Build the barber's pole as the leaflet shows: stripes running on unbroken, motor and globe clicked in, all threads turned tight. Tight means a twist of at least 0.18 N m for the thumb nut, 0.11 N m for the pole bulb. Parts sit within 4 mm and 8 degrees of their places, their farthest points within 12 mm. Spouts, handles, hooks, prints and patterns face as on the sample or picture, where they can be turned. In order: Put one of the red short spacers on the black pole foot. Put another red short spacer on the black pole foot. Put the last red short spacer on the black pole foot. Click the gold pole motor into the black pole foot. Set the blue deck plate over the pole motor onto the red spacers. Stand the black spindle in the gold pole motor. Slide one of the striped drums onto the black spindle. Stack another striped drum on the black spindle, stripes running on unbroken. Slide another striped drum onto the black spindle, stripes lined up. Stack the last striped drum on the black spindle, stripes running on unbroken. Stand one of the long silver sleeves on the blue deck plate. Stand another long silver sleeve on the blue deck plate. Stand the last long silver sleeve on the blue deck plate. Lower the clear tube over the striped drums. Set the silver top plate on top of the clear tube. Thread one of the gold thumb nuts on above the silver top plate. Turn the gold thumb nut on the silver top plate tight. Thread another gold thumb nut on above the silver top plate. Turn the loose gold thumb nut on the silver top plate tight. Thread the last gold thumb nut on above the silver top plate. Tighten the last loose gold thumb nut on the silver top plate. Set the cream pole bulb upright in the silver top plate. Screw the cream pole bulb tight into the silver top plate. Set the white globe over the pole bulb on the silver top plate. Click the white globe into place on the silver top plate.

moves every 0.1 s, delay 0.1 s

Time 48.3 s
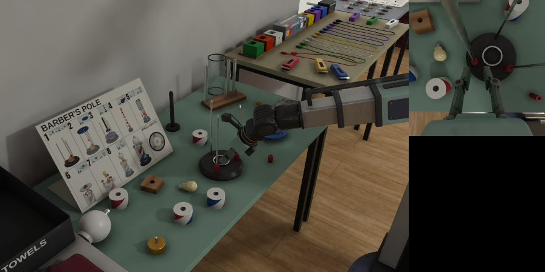C535 R525697512456584532558500581028e572644490

R537493517500479500500
R536499520500477501500
R535502521500476501500
R535503522501476501500
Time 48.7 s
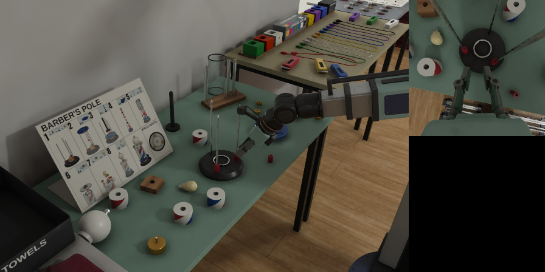C535 R537694516449584521539500592028e587640497

R534503523501476500500
R534503523501476500500
R534504522500475500500
R534504522500475500500
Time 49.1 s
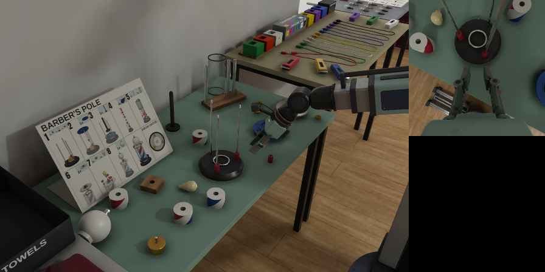C535 R549695524445583507513500599028e600641509

R534504522500475500500
R534504522500476500500
R534505522500476500500
R534506522500476501500
